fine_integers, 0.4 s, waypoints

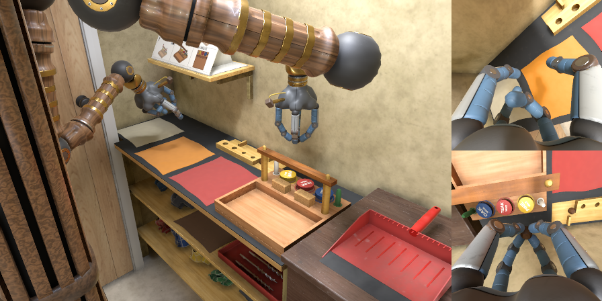R 694 -113 997, 1 1 -100, 80 61 1, 19, tips 0 -20 178, 19 0 178, -1 19 178, -20 -1 178. L 543 450 972, 64 9 -76, 15 -99 1, 77, tips 0 67 179, 32 0 179, 0 -30 179, 26 0 114. Base. Camera -171 -857 1531, 54 71 -46, 78 -63 -5
69414,-11315,99697,13920,28092,150,1872,0,-1968,17780,1856,40,17815,-58,1864,17798,-1978,-62,17842,54295,45003,97209,-29019,-2197,-10605,7702,0,6686,17876,3186,0,17886,11,-2976,17911,2595,2,11368,0,0,0

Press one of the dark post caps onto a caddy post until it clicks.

64109,-24832,102794,12874,28691,33,391,0,28,16496,-1044,-360,15815,177,-1016,15823,1123,237,15742,54269,44925,97210,-29022,-2207,-10591,7721,0,6702,17876,3177,0,17890,10,-3042,17943,2607,4,11366,0,5,3
